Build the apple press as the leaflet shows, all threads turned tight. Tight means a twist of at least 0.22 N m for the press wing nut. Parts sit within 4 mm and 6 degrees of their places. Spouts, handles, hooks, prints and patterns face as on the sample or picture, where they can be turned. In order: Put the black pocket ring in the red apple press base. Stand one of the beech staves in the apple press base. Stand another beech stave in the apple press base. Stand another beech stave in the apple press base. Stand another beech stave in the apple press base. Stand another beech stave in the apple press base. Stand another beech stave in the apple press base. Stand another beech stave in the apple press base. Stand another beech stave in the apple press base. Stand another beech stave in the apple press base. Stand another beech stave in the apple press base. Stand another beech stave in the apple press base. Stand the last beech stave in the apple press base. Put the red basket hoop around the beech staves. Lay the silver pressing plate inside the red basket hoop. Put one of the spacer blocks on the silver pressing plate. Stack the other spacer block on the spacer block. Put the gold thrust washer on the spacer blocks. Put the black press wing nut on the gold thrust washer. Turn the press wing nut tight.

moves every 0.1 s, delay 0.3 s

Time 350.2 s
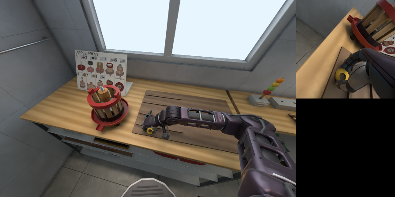C545 R497622317500600499407500537028t513519604i519559605m505560605r492534551l482534547e585575293

R485501502500508501500i500499500
hold
hold
R500501499
Rt501501500i500501500r500500501
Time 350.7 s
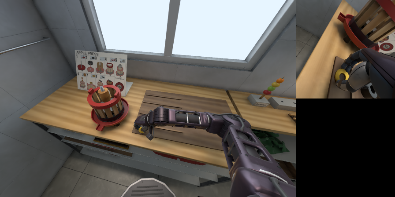C545 R487622318499600499415500552028t512519604i519559605m505559605r492534551l482534547e574581298

Rt501500500i500502500m500501500l501500501
Rt501497500i500504500m500503500r500500502l500500501
Rt501493500i500507500m500506500r500499502l501499502
Rt500492500i500507500m500507500r500499503l500499502
Rt500492500r500500502l500499502
hold
Rt500499500
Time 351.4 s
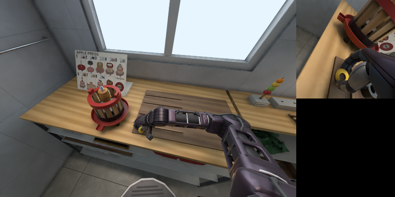C545 R487622318499600500415499552035t513516604i519564605m505564605r492534554l482533548e574581298

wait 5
R500501499
hold
hold
hold
R499499501500495499500
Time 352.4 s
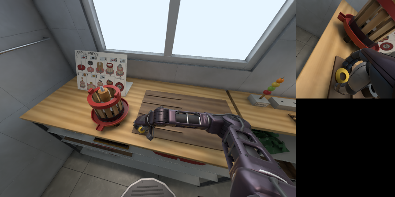C545 R487623318499600500415499552043t512511604i519567605m505567605r492534555l482533550e574581298

R500499502501490499500
R501500502501487499500
R501500502500488499500
R500500501500492499500
hold
hold
